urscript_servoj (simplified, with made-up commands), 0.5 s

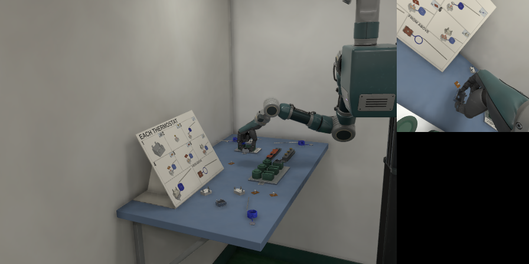R joints -6 30 7 117 18 -75 21, 465 -317 85, 3 -1 -100, 97 -24 3, 15, tips 15 25 124, 15 65 125, 7 45 64, -10 41 57, -22 41 52. Torso joints 754. Base. Camera 335 1384 642, 19 -94 -27, -98 -19 -5
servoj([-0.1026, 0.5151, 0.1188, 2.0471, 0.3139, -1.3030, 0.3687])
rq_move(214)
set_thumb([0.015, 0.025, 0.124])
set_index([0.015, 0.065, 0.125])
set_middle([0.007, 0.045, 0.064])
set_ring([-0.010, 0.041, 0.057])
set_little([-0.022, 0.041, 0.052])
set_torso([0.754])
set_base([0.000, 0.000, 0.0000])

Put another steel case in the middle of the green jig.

servoj([-0.3916, 0.3439, 0.0033, 2.3819, 0.0037, -1.3629, 0.5219])
rq_move(254)
set_thumb([0.016, 0.038, 0.121])
set_index([0.017, 0.051, 0.121])
set_middle([0.007, 0.045, 0.062])
set_ring([-0.011, 0.042, 0.057])
set_little([-0.021, 0.041, 0.052])
set_base([0.000, 0.000, -0.0001])
